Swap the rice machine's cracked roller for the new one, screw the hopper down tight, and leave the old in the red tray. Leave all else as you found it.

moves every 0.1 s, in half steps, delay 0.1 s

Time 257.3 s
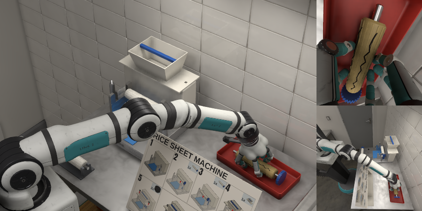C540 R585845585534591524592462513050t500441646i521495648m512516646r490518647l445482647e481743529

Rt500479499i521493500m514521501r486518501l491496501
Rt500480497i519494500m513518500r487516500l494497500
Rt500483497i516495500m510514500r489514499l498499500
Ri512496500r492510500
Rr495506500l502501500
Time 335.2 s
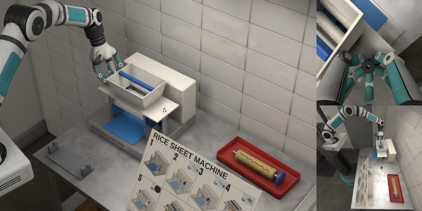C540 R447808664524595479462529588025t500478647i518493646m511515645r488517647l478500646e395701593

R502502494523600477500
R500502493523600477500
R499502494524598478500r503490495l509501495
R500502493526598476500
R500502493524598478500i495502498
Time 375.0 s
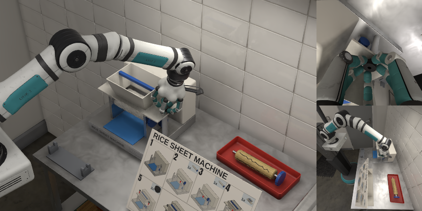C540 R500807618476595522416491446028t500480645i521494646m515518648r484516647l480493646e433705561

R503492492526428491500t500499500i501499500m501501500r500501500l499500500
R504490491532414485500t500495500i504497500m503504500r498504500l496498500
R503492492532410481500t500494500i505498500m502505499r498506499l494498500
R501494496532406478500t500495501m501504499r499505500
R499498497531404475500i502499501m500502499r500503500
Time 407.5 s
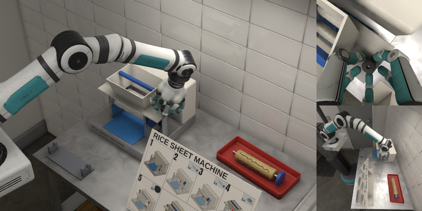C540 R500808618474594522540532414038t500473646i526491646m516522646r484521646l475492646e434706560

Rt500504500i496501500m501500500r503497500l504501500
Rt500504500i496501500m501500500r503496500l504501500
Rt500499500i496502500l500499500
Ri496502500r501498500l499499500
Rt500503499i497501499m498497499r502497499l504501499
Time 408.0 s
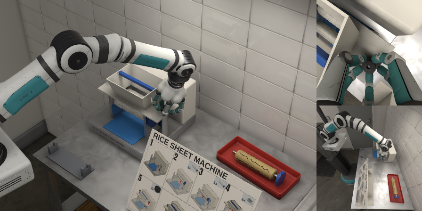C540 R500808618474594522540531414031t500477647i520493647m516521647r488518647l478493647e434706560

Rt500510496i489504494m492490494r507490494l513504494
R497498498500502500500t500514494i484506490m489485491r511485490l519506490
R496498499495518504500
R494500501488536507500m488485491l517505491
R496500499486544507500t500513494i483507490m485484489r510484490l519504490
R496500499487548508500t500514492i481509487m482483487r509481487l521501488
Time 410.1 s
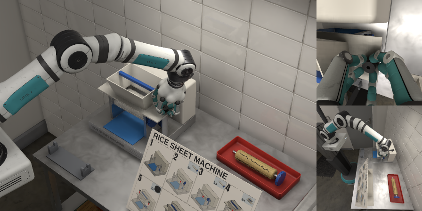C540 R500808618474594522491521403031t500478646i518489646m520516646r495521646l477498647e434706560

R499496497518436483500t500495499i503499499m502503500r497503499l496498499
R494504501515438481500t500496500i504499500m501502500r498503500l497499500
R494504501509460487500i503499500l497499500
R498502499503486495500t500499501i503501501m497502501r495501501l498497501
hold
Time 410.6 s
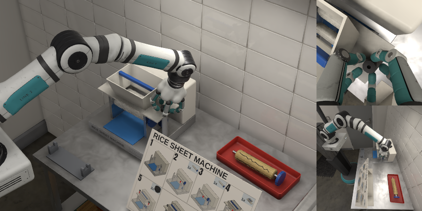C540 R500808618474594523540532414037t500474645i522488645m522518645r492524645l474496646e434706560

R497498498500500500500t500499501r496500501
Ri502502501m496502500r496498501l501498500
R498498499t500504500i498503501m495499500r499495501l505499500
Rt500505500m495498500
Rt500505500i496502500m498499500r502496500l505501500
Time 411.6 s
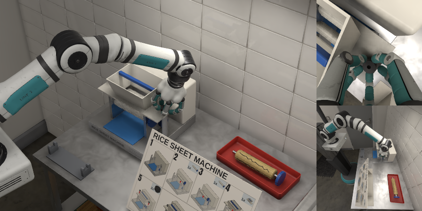C540 R500808618474594523541532414031t500478647i520493648m516522647r488518647l479493647e434706560

Rt500514493i483506489m489485491r511485490l518506490
R497498498500502500500m489485491
R496498499493518503500i485506491r510487491l516505491
R496500499487536506500i483506491m488483490r510486491l517505491
R496500499487544508500t500514492i481508488m485483488r511483488l520504489
R498500499488548511500t500516492i479510487m482482487r510480487l522502488
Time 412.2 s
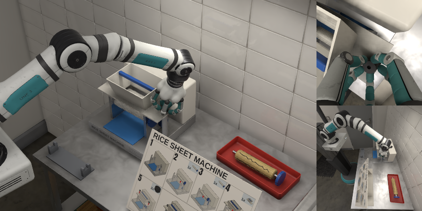C540 R499808618476595521528528408028t500480646i519492646m517519646r491518646l480496646e433705561

R498500499488548511500t500516491i479513485m479483485r508478486
R499500497488546511500i479515486m477485486r506477487l522499488
R499500497493532507500i481517485m474487486r503475487l522496488
Ri483519486m474488486l524493487
Ri484520487m473490486r501474487l525491487
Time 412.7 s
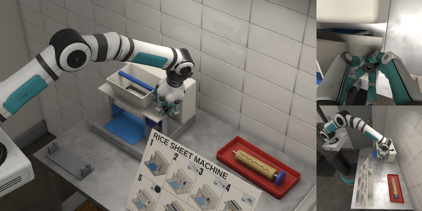C540 R500808618477595520489518402028t500480646i516488645m521515646r495520645l480500645e433705561

Ri485521487m473490486r501473487l526490486
Rt500513493i486517489m478490489r502478489l522493489
R497498498502504504500t500505498i495505497m493496497r501492497l508499497
R498498496503504507500t500499500i500499500m501500500r501500500l500501500
R499498497504502508500r500501500l499501500
R501496496506502506500t500500499i500500499m501501500r499500500
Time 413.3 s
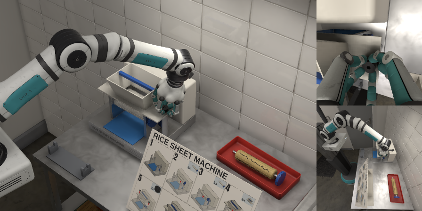C540 R499808618475595522487519403029t500479647i517488646m521515646r495520646l479499646e433705561

R501492496t500500499m501501500r498500500l499499500
R502484494502500501500t500498499i502500499m502503500r497501499l498499499
R505464489t500493500i508500500m502507500r492505500l494496500
R508444484502500497500t500490501i513501501m502511501r489507501l491493501
R505442474503502488500m500509501r490505501l493493501
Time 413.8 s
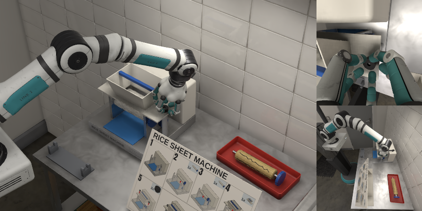C540 R500804617473593524486521403036t500475646i520487645m522519646r492522645l476498645e434705559

R496450466504504476500i507501501m499506501l496495501
R490460462502504468500t500498500i503501501m498502500r497500500l498497500
R487466462502504465500m498500500r498500500
R485472461503504463500m498499500
R485472458502506461500i500501500
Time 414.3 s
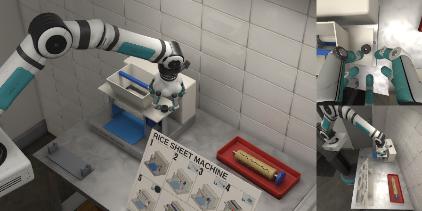C540 R500792608496596527489527404051t500467647i531489647m521528647r482527646l469491647e422685552

R484470456501506460500
R483470457501506460500
R485472458499506458500
R486474457499506458500
R490476462499504466500
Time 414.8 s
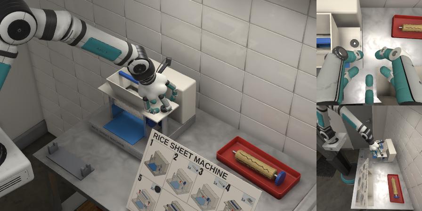C540 R497785597534590528495531405050t500467647i531490647m520527647r481527646l469490646e402668543

R491480470499504473500
R495490482499502483500
R497496493
hold
hold
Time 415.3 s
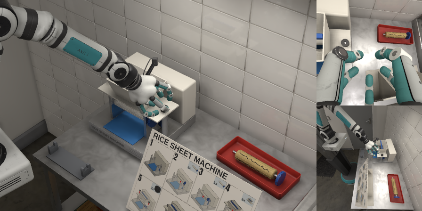C540 R496781591553581527500532405050t500467647i531490647m520527647r481527646l469490646e394664539

hold
hold
hold
R499498494
hold
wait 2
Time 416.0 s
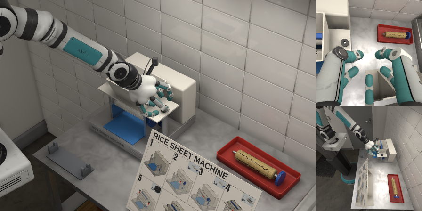C540 R496780591553581527499532405050t500467647i531490647m520527647r481527646l469490646e394664539

hold
hold
hold
hold
hold
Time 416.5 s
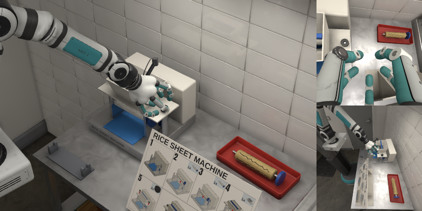C540 R496780591553581527499532405050t500467647i531490647m520527647r481527646l469490646e394664539

hold
hold
hold
hold
hold
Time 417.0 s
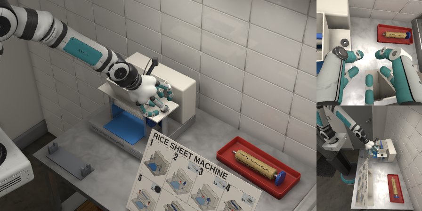C540 R496780591553581527499532405050t500467647i531490647m520527647r481527646l469490646e394664539

done
